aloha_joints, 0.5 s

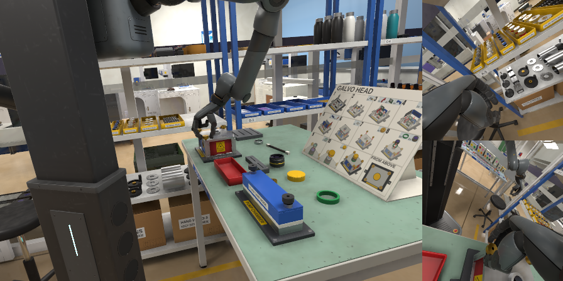R joints 65 70 -119 101 -28 24 60, 370 -176 108, 2 0 -100, -18 98 0, 27, tips 17 25 124, 25 68 125, 6 69 124, -13 40 66. L joints -39 49 -24 121 -19 -59 96, 301 375 88, 0 -1 -100, -71 -70 1, 12, tips 16 -32 123, 25 -61 124, 6 -61 125, -13 -40 67. Torso joints 860. Base. Camera -589 -522 377, 91 31 -28, 30 -95 -8
[-0.687, 0.864, -0.412, 2.106, -0.329, -1.029, 1.681, 0.13, 0.016, -0.032, 0.123, 0.025, -0.061, 0.124, 0.006, -0.061, 0.125, -0.013, -0.040, 0.067, 1.127, 1.215, -2.086, 1.767, -0.484, 0.421, 1.052, 0.28, 0.017, 0.025, 0.124, 0.025, 0.068, 0.125, 0.006, 0.069, 0.124, -0.013, 0.040, 0.066, 0.860, 0.000, 0.000, 0.000]

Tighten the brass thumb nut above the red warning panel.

[-0.687, 0.862, -0.414, 2.102, -0.332, -1.026, 1.682, 0.13, 0.016, -0.032, 0.123, 0.025, -0.061, 0.124, 0.006, -0.061, 0.124, -0.013, -0.040, 0.067, 1.335, 0.856, -2.177, 1.464, -0.796, 1.028, 0.609, 0.28, 0.016, 0.024, 0.124, 0.025, 0.068, 0.125, 0.006, 0.069, 0.124, -0.013, 0.040, 0.067, 0.861, 0.000, 0.000, 0.000]
